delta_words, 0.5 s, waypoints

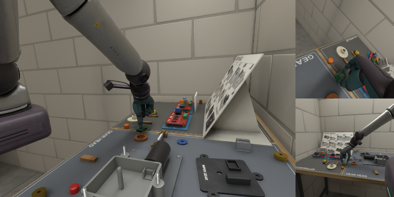R -42 232 602, 0 100 0, 4 0 100, 13, tips 15 28 124, 15 69 125, 6 43 74, -10 41 66, -22 39 59. Camera 263, -1 22 98, 100 7 0

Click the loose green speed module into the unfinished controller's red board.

R down 7 cw 1 close 11t500508500i500493500m500500500l500500500
